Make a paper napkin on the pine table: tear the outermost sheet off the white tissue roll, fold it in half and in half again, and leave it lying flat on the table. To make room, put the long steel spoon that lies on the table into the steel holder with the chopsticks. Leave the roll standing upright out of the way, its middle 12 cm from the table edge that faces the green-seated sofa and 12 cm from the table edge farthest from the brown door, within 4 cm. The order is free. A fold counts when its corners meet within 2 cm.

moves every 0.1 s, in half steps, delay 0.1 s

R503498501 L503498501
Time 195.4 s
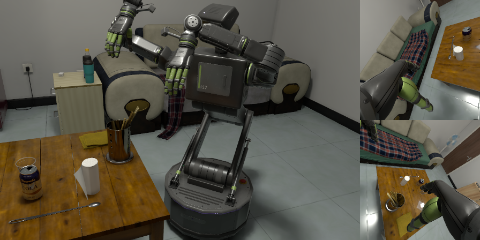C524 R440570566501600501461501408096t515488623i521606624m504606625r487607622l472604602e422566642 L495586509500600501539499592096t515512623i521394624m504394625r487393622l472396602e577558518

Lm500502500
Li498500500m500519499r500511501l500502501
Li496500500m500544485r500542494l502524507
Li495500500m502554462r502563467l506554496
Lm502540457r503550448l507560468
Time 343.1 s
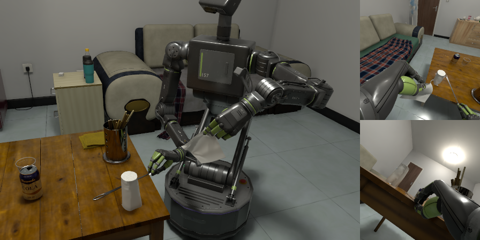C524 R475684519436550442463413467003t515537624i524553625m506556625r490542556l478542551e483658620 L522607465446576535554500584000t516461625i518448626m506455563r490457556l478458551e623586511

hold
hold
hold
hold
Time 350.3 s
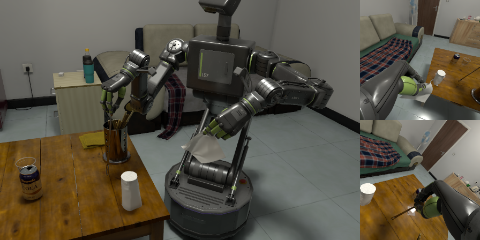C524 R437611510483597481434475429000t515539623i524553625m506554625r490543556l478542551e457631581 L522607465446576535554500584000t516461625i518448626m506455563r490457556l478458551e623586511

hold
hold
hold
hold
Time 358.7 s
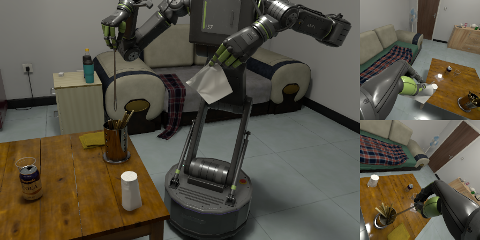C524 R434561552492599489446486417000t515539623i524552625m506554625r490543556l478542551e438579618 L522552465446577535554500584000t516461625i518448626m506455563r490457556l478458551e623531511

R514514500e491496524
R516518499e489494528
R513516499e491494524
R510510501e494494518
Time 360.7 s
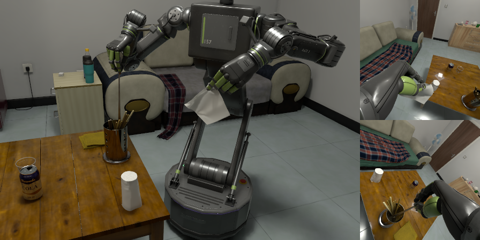C524 R437585552492599489446486417000t515539623i524552625m506554625r490543556l478542551e436594627 L522571465446577535554500584000t516461625i518448626m506455563r490457556l478458551e623548511

R501536502e499540498 L502536503e500540500
R501534502t500505499i498495498e498540497 L502536503e499540498
R501538502e500540500 L501538502e497542499
R501538502e500540500 L501538502e497540499
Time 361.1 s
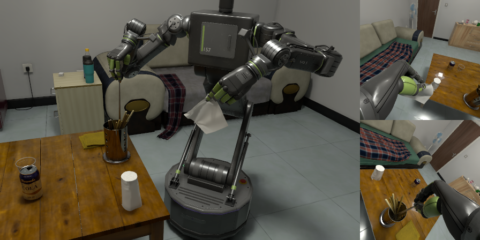C524 R437593552492599489446486417000t515538624i524552625m506554625r490543556l478542551e436603627 L522580465446577535554500584000t516461625i518448626m506455563r490457556l478458551e623557511

R501536502e499540498 L501536502e499540498
R501536502e499540498 L501536502e499540498
R501538502e500540500 L501538502e499540498
R500534500e498538497 L501534502e499538498
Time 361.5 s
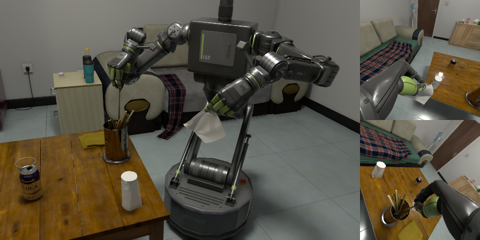C524 R437602552492599489446486417000t515538624i523552625m506554625r490543556l478542551e436612627 L522589465446577535554500584000t516461625i518448626m506455563r490457556l478458551e623566511

R500524500e494532490 L501522502e497532499
R501510502e495518491 L501510502
hold
hold
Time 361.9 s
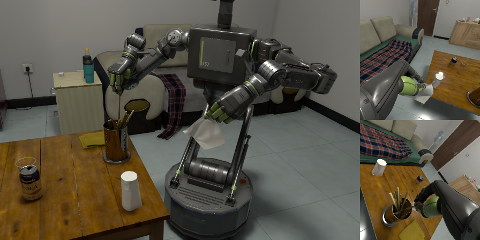C524 R437607552492599489446486417000t515538624i523552625m506554625r490543556l478542551e435618625 L522593465446576535554500584000t516461625i518448626m506455563r490457556l478458551e623573511

hold
hold
hold
hold
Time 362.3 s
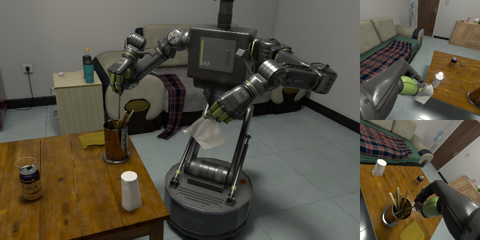C524 R437607552492599489446486417000t515538624i523552625m506554625r490543556l478542551e435618625 L522593465446577535554500584000t516461625i518448626m506455563r490457556l478458551e623572511

hold
Rt501507498
hold
hold
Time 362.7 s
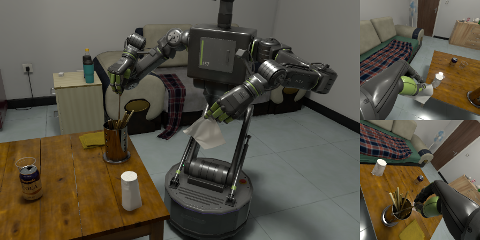C524 R437607552492599489446486417000t515538624i523552625m506554625r490543556l478542551e435618625 L522593465446577535554500584000t516461625i518448626m506455563r490457556l478458551e623572511

R501502502
R501506502e495496515
R501508502e492490521
R501508502e492490521
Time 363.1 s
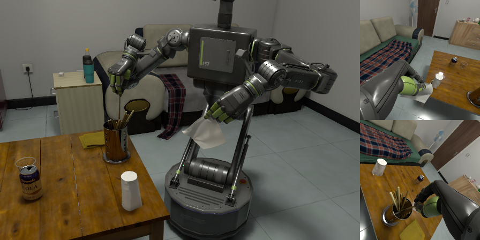C524 R437608552492599489446486417000t515539624i523552625m506554625r490543556l478542551e435618627 L522593465446576535554500584000t516461625i518448626m506455563r490457556l478458551e623572511

R501510502e494492520
R501510502e493492519
R501508502e493492519
R501508502e493490519
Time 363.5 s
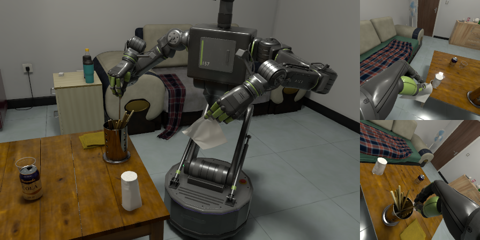C524 R437611552492599489446486417000t515539624i523552625m506554625r490543556l478542551e433616631 L522593465446577535554500584000t516461625i518448626m506455563r490457556l478458551e623572511

R501508502e496494517
R501510502
R500510500
R501496502
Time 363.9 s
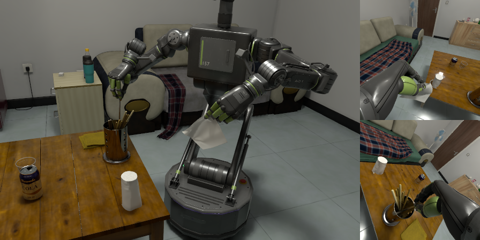C524 R437613552492599489447486417000t515539624i523552625m506554625r490543556l478542551e433614634 L522593465446577535554500584000t516461625i518448626m506455563r490457556l478458551e623572511

Rt500508497
Rt500509497m500496498
hold
R501498502
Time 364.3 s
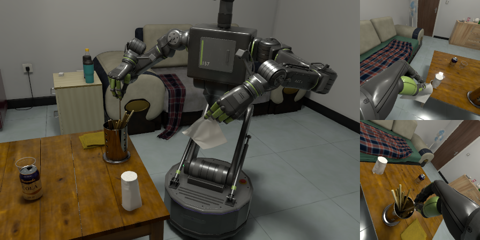C524 R437612552492599489446486417000t515539624i523552625m506554625r490543556l478542551e433614634 L522593465446577535554500584000t516461625i518448626m506455563r490457556l478458551e623572511

hold
R498498501499500498500t500507498i500496499m500496499
R491500505498500497500
R482502509497500492500
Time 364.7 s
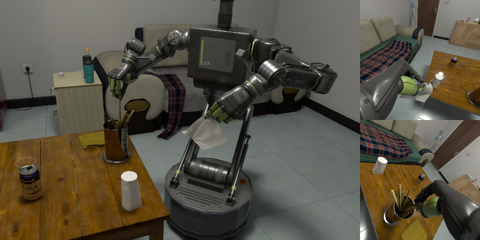C524 R437612552493599488446486417000t515538624i524552625m506554626r490543556l478542551e433614634 L522593465446576535554500584000t516461625i518448626m506455563r490457556l478458551e623572511

R472504512495500489500
R466504517494500487500t500509497m499495498
R462506519493500485500t501510496i498496498m499494497
R462508519493500485500t501512496i498495498
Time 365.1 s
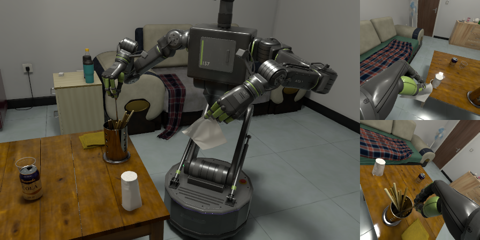C524 R431613555501599485445488417000t515539624i524551625m506553626r490543556l478542551e434616640 L522593465446576535554500584000t516461625i518448626m506455563r490457556l478458551e623572511

R462508519495500484500
R463506516496500486500
R471506513495500489500i499494498
R480504510496500493500
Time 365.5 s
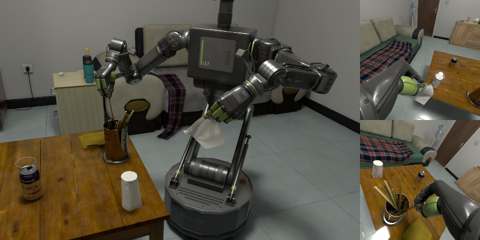C524 R423614558512597480444490418000t515539624i524552625m506553625r490543556l478542551e437618645 L522593465446577535554500584000t516461625i518448626m506455563r490457556l478458551e623572511

R490502506498500497500t500507498i499496499m500496499
hold
Rm500496498
R503498501
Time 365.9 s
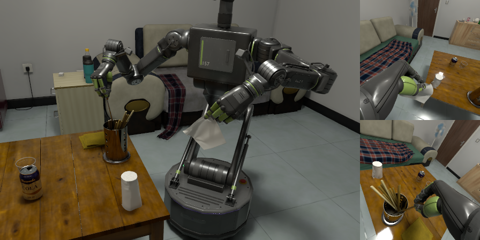C524 R421615559514597479444490418000t515538624i524551626m506554626r490543556l478542551e439619647 L522593465446577535554500584000t516461625i518448626m506455563r490457556l478458551e623572511

hold
hold
hold
hold
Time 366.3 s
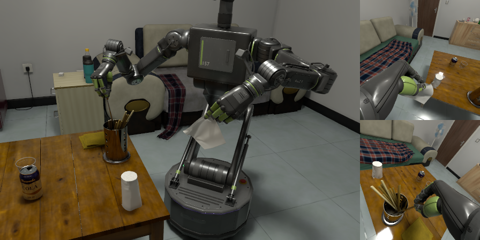C524 R421615559514597479444490418000t515538624i524551626m506553626r490543556l478542551e439619646 L522593465446577535554500584000t516461625i518448626m506455563r490457556l478458551e623572511

hold
hold
hold
hold
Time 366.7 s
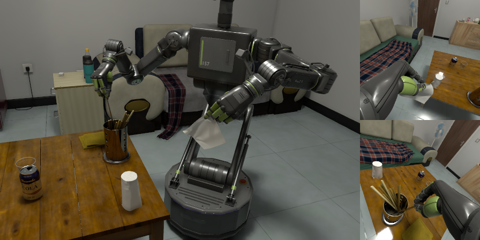C524 R421615559514597479444490418000t515538624i524551626m506553626r490543556l478542551e439619646 L522593465446577535554500584000t516461625i518448626m506455563r490457556l478458551e623572511

hold
hold
hold
hold
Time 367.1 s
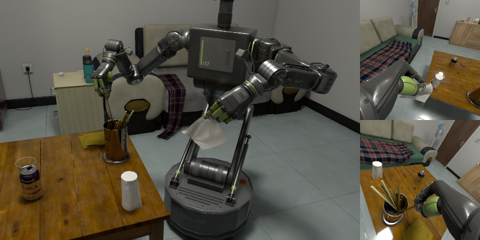C524 R421615559514597479444490418000t515538624i524551626m506553626r490543556l478542551e439619646 L522593465446577535554500584000t516461625i518448626m506455563r490457556l478458551e623572511

hold
hold
hold
hold
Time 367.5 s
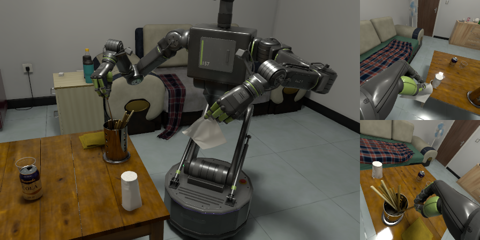C524 R421615559514597479444490418000t515538624i524551626m506553626r490543556l478542551e439619646 L522593465446577535554500584000t516461625i518448626m506455563r490457556l478458551e623572511

hold
hold
hold
hold
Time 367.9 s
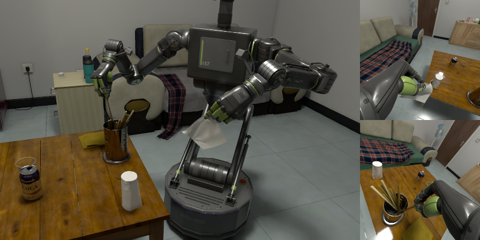C524 R421615559514597479444490418000t515538624i524551626m506553626r490543556l478542551e439619646 L522593465446577535554500584000t516461625i518448626m506455563r490457556l478458551e623572511

hold
hold
hold
Rt501508497
